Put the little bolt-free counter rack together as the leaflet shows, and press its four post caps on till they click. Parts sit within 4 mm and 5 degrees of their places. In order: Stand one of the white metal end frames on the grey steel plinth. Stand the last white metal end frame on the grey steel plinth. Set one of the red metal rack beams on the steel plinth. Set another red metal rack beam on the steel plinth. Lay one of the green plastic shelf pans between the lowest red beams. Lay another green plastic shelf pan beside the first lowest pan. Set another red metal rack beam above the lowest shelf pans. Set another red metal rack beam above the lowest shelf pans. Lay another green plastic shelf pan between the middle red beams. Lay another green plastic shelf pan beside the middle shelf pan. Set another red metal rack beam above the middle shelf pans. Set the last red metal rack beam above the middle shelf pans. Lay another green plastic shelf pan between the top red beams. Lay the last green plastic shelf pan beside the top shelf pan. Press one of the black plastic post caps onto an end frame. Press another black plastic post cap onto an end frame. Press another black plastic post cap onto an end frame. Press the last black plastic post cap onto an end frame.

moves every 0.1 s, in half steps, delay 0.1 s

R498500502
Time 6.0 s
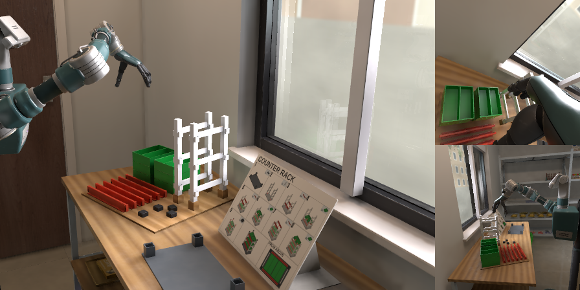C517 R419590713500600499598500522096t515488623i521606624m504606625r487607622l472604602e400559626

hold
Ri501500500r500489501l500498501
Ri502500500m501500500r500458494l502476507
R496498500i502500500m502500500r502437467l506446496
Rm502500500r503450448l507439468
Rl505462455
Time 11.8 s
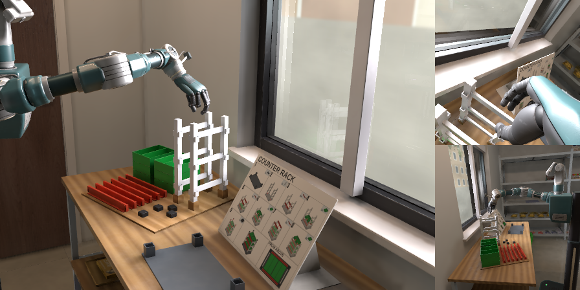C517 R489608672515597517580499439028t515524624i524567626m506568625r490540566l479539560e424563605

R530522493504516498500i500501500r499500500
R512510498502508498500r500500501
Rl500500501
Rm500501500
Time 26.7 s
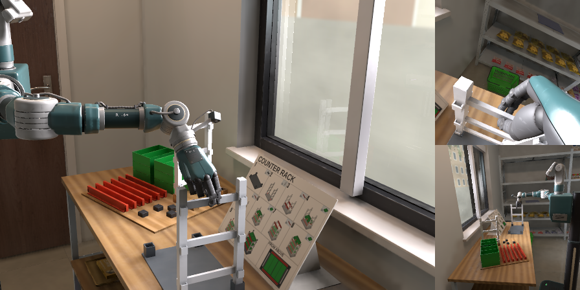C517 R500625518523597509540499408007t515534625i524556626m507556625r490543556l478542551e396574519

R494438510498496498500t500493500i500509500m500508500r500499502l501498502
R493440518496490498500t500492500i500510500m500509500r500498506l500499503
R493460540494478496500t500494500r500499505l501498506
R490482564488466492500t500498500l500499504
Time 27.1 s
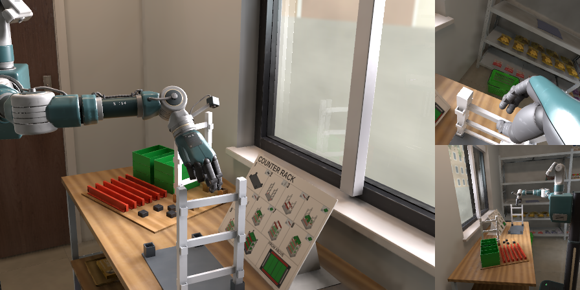C517 R499613521523597508544497410023t515527625i524565626m507565625r490541560l478541553e394570518

R487494586484454489500r500500502
R487498598484446489500r500500502l500500502
R486498602482442489500e482504487
R486500602482442487500r500500502e484502489
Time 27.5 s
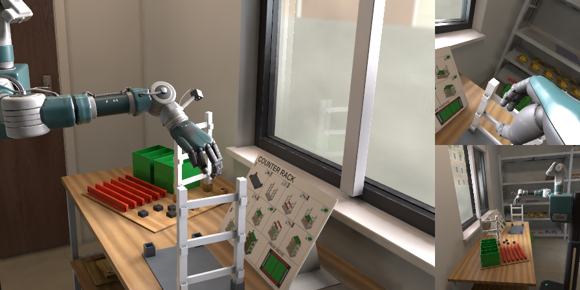C517 R497612539527596507571485432026t515526625i524567626m507567625r490541563l478540557e390572515

R484498602484444487500l500500501e488504492
R484500602484444489500e494506496
R486498602482442489500r500499501e500502500
R486498602482442487500l501499501
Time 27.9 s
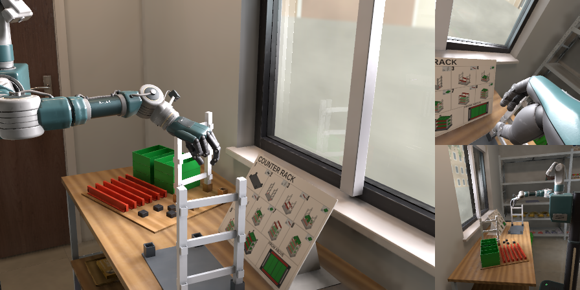C517 R495612557532595507589473463026t515526625i524567626m507567625r490541565l478540559e389572514

R487498600484444487500r500499501
R485500600484444489500
R484500602482444489500
R487500600482442487500e521488517
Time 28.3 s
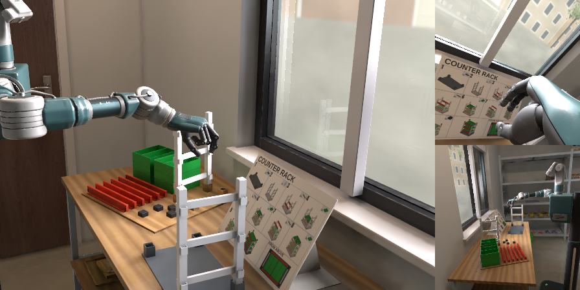C517 R493612578536593510593464506026t515526625i524567626m507567625r490540566l479539560e390572515

R486500602484442487500
R487498600484444487500
R487498600484444489500
R487498600482444489500
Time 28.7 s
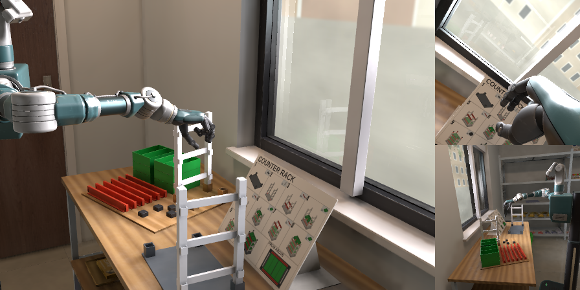C517 R490612601539591515576459551026t515526625i524567626m507567625r490540566l479539560e398569522

R487498600482444487500e540464545
R487500598484444487500e542472550
R487498594484446489500
R485500596482446489500
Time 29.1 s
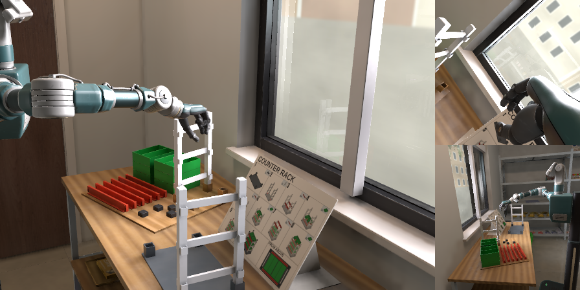C517 R488612619539590519550462578026t515526625i524567626m507567625r490540566l479539560e404564529

R485500598482444487500
R484500602484442487500
R484498602484442489500e551534578
R484498602482442487500
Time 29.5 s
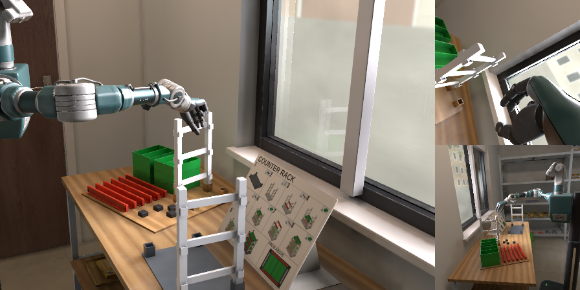C517 R485612639538589523512470595026t515526625i524567626m507567625r490540566l479539560e415570541

R484498602482442487500
R485500600482444487500
R487500600482444487500e536506625
R489498600482444487500e527498641
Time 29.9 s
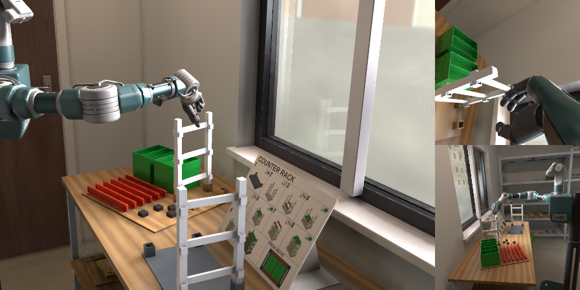C517 R483612660535590527470483594026t515526625i524567626m507567625r490540566l479539560e424574562

R489498596484446487500e517498649
R487498588484452489500e503498650
R488500566488462492500e492492626
R490498546492474494500e485494596
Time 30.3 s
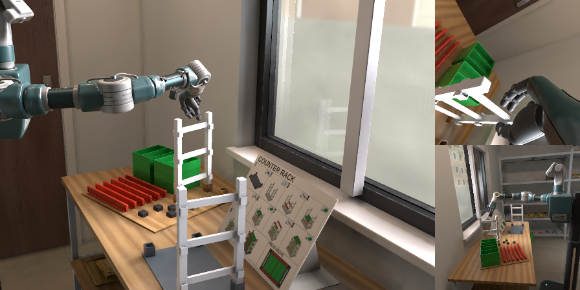C517 R480612682530591530433498574026t515526625i524567626m507567625r490540566l479539560e427573597

R495498522496488496500
hold
hold
hold
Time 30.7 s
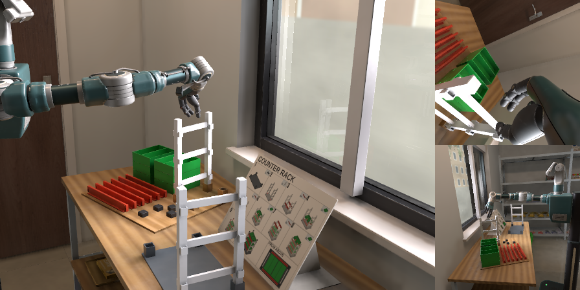C517 R480612686529591530427501568026t515526625i524567626m507567625r490540566l479539560e425573603

hold
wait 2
R494500500
hold
hold
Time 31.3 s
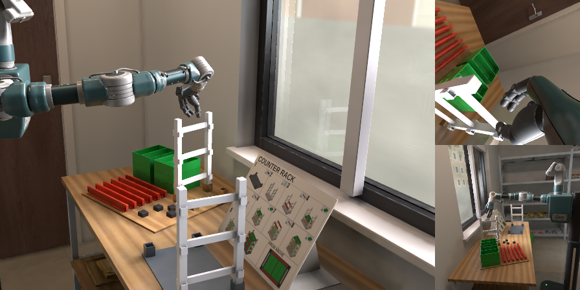C517 R480612686529591530427501568026t515526625i524567626m507567625r490540566l479539560e426573603

hold
R496516500
R494532500
R494544500
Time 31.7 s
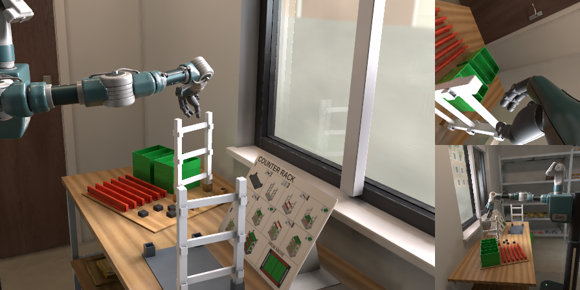C517 R480613686529591530427501568026t515526625i524567626m507567625r490540566l479539560e426573603

R496544500
R496540500
R494534500
R496518500
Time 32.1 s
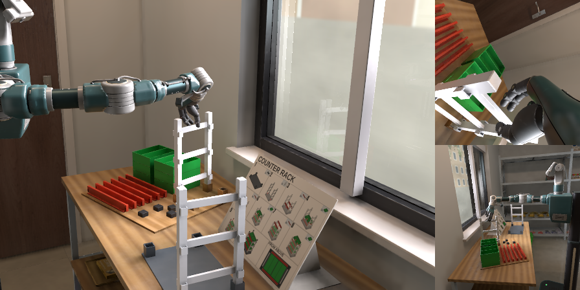C517 R479622686529591530427501568026t515526625i524567626m507567625r490540566l479539560e426578601

R496506500
R496500502
Rt500504500i499495500m500497500
Rt500506500i499493500m500495500
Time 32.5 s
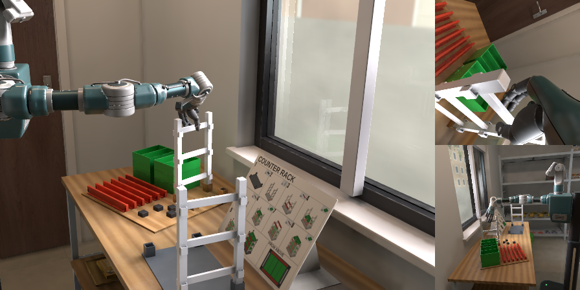C517 R479625685529591530427501568026t515526625i524567626m507567625r490540566l479539560e426580601

Rt500506500i500493500m500495500
Rt500506500i500493500m500495500
Rt500505500i500493500m500495500
Rt500505500i500493499m500495500
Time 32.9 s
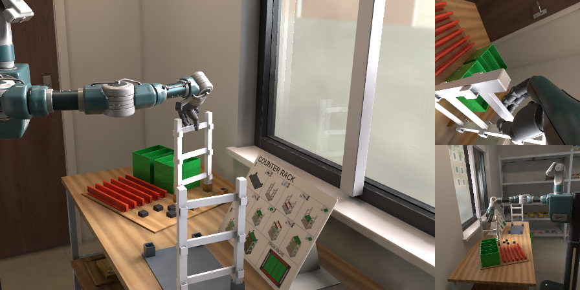C517 R479625686529591530427501568013t515533625i524559626m507562625r490540566l479539560e426580601

Rt500505500i500493499m500495500
Rt500501499i500498499m500495500
Rm500495500
Rt500507498i499496499m499499499
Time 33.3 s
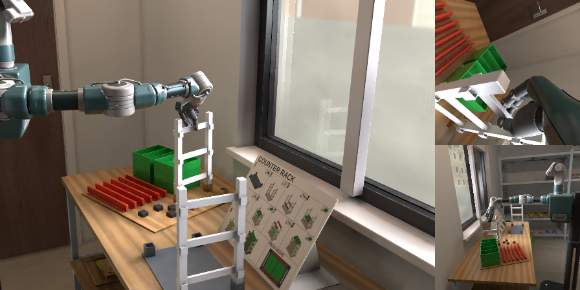C517 R479625686529591530427501568005t515535625i525555626m507556626r490540566l479539560e426580601

Rt501514496i498493498m499497498r500500499l500501499
Rt501520494i498490497m499495497r500500497l500500497
R496496502t502521493i497489496m500492496l501500497
R496484502r500500497l501500497
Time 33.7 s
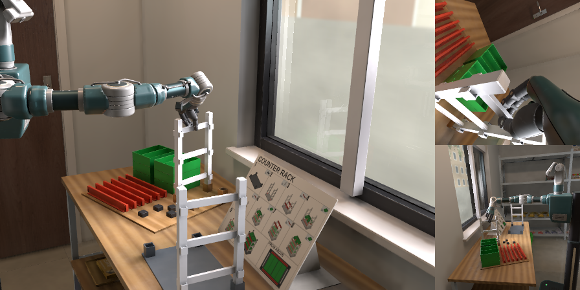C517 R479625686529591530427501568003t515537625i525555626m506555625r490540564l479539558e426580601

R496466502i497488495r500500497l501501497
R496442500t501519493r500500497
R494430500
R494436500r500500497l500500498e495464516
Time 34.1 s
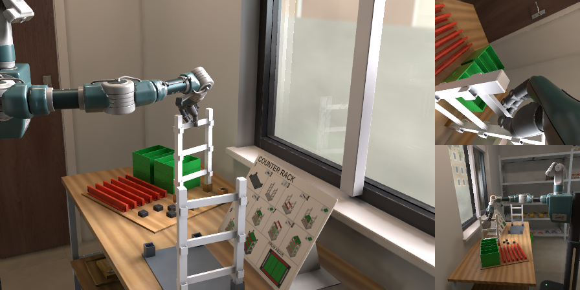C517 R480617686529591530427501569003t516537625i525554626m507555625r491540560l479540554e426575601

R494454502
R496476500
R496490500t502519493i496490496m498491495r499501498l500501499
hold
